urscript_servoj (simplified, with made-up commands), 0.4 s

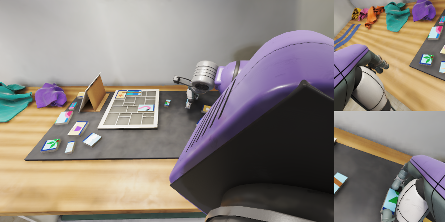R joints -37 60 65 125 40 -76 89, 325 -563 25, 16 2 -99, 27 -96 3, 24, tips 17 20 107, 16 74 108, 6 44 70, -10 40 62. L joints 121 14 -63 113 57 -115 81, 484 -31 206, 0 0 -100, -100 0 0, 96, tips 15 12 123, 21 -106 124, 4 -106 125, -13 -107 122. Torso joints 314. Base. Head -61 40. Camera 158 -74 404, 38 -67 -64, -87 -49 0
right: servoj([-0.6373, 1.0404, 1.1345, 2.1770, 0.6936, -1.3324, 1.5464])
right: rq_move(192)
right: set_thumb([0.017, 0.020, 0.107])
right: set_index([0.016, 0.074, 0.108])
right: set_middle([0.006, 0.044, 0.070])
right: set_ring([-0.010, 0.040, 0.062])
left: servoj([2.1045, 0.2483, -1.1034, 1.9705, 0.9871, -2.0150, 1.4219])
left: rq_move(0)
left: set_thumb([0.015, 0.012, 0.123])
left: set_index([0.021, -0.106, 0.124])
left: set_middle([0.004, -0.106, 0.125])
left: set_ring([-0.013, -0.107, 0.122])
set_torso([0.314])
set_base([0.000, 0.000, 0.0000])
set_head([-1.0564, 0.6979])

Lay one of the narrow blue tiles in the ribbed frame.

right: servoj([-0.6283, 1.0543, 1.2142, 2.1129, 0.8755, -1.1554, 1.1686])
right: rq_move(233)
right: set_thumb([0.017, 0.023, 0.106])
right: set_index([0.017, 0.069, 0.107])
right: set_middle([0.006, 0.044, 0.065])
right: set_ring([-0.010, 0.041, 0.058])
set_base([0.000, 0.000, -0.0001])
